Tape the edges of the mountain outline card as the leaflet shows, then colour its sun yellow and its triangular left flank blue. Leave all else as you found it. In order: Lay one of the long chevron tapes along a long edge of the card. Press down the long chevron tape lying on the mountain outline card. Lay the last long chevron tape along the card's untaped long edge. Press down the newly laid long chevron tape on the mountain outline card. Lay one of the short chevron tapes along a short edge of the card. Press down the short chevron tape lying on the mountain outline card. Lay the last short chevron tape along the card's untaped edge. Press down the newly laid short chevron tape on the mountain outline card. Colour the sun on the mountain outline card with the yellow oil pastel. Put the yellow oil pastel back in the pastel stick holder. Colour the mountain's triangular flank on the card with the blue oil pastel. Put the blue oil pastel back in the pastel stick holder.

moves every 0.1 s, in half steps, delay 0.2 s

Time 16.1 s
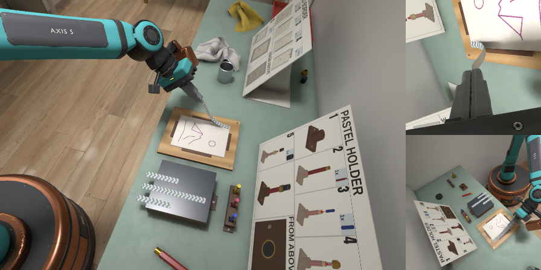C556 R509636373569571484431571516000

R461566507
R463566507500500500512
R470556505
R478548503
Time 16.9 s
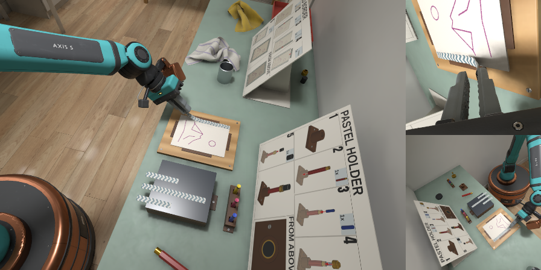C556 R500654375569570484431571516012

R490524500
R488522501
R488514501
R488508501
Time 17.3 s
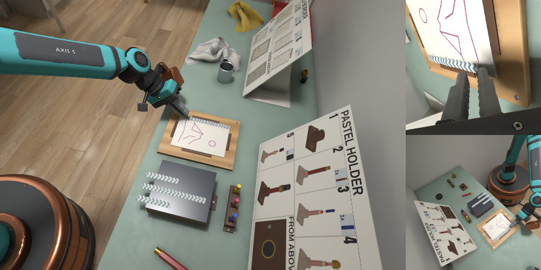C556 R499658376569571484431571516012

R484500504
R479500505
R475500506
R472502504
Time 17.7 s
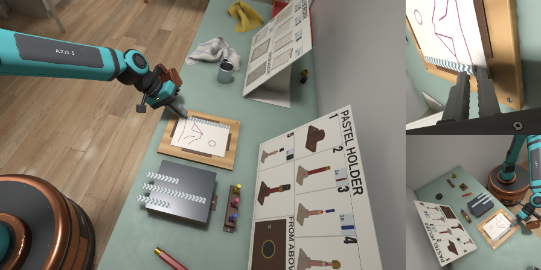C556 R498660376569570484432571516011

R478498503
hold
hold
hold
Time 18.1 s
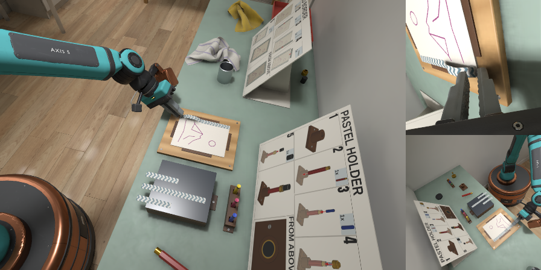C556 R494660377569570484431571516012

hold
R505480497
R517464494500500502488
R548460487501500504500
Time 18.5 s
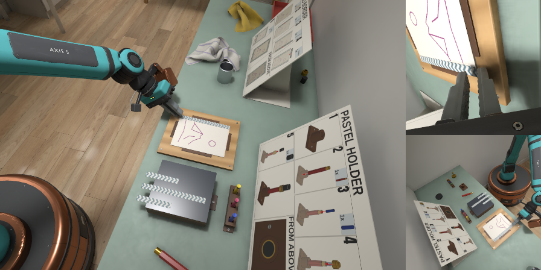C556 R494660377569571484431571516012

R581466479501500506500
R613480474501500506500
R630488468501500506500
R638494466501500506500
